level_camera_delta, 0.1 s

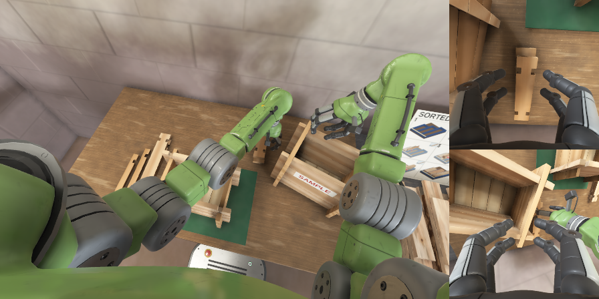R 316 554 391, -33 94 7, -92 -34 21, 34, tips 18 -25 147, 18 25 146, -18 25 146, -18 -25 146. L 163 738 452, 0 100 0, -98 0 21, 61, tips 18 39 146, 18 -39 146, -18 -38 146, -18 38 146. Base. Head 13 60. Camera 827, 0 87 49, 100 0 0

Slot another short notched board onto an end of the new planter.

R500500500t500500500i500500500m500500500r500499501 L499502500500501500501t500499500i500500500m500499500r500500500 B500500500
